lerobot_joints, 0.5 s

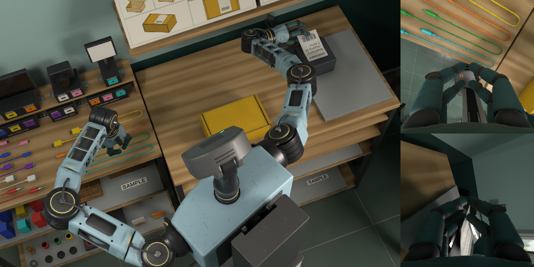R joints 61 61 -78 58 13 -102 125, 420 -713 932, -35 -91 -22, -28 -12 95, 0, tips 18 -6 131, 19 6 131, -19 5 131, -19 -8 131. L joints 108 30 -107 94 -79 76 -28, 508 87 957, 9 -5 -99, 2 -100 5, 5, tips 19 10 131, 19 -11 131, -19 -11 131, -19 10 131. Torso joints 661. Base. Camera -344 308 2504, 40 -26 -88, -66 -75 -8
{"right_j1.pos": 61.3, "right_j2.pos": 61.4, "right_j3.pos": -78.1, "right_j4.pos": 58.3, "right_j5.pos": 13.2, "right_j6.pos": -101.8, "right_j7.pos": 124.9, "right_grip.pos": 0, "right_thumb_x.pos": 18.4, "right_thumb_y.pos": -6.3, "right_thumb_z.pos": 131.0, "right_index_x.pos": 18.6, "right_index_y.pos": 6.5, "right_index_z.pos": 131.3, "right_middle_x.pos": -18.6, "right_middle_y.pos": 5.3, "right_middle_z.pos": 130.8, "right_ring_x.pos": -18.6, "right_ring_y.pos": -8.4, "right_ring_z.pos": 131.0, "left_j1.pos": 107.7, "left_j2.pos": 29.7, "left_j3.pos": -107.4, "left_j4.pos": 93.8, "left_j5.pos": -78.5, "left_j6.pos": 75.7, "left_j7.pos": -27.7, "left_grip.pos": 4, "left_thumb_x.pos": 18.5, "left_thumb_y.pos": 10.3, "left_thumb_z.pos": 130.7, "left_index_x.pos": 18.6, "left_index_y.pos": -10.6, "left_index_z.pos": 131.3, "left_middle_x.pos": -18.6, "left_middle_y.pos": -10.8, "left_middle_z.pos": 131.0, "left_ring_x.pos": -18.6, "left_ring_y.pos": 10.5, "left_ring_z.pos": 130.8, "t1.pos": 661.3, "forward.pos": 0.0, "left.pos": 0.0, "turn_left.pos": 0.0}

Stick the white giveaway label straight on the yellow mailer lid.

{"right_j1.pos": 62.5, "right_j2.pos": 65.0, "right_j3.pos": -81.1, "right_j4.pos": 65.2, "right_j5.pos": 8.8, "right_j6.pos": -105.4, "right_j7.pos": 136.6, "right_grip.pos": 0, "right_thumb_x.pos": 18.4, "right_thumb_y.pos": -3.1, "right_thumb_z.pos": 129.5, "right_index_x.pos": 18.6, "right_index_y.pos": 2.5, "right_index_z.pos": 129.3, "right_middle_x.pos": -18.6, "right_middle_y.pos": 1.3, "right_middle_z.pos": 129.5, "right_ring_x.pos": -18.6, "right_ring_y.pos": -4.8, "right_ring_z.pos": 129.2, "left_j1.pos": 107.7, "left_j2.pos": 29.6, "left_j3.pos": -107.5, "left_j4.pos": 93.8, "left_j5.pos": -78.6, "left_j6.pos": 75.7, "left_j7.pos": -27.6, "left_grip.pos": 4, "left_thumb_x.pos": 18.5, "left_thumb_y.pos": 10.1, "left_thumb_z.pos": 130.4, "left_index_x.pos": 18.6, "left_index_y.pos": -10.7, "left_index_z.pos": 130.9, "left_middle_x.pos": -18.6, "left_middle_y.pos": -11.3, "left_middle_z.pos": 131.3, "left_ring_x.pos": -18.6, "left_ring_y.pos": 11.2, "left_ring_z.pos": 131.1, "t1.pos": 662.2, "forward.pos": 0.0, "left.pos": 0.0, "turn_left.pos": 0.0}
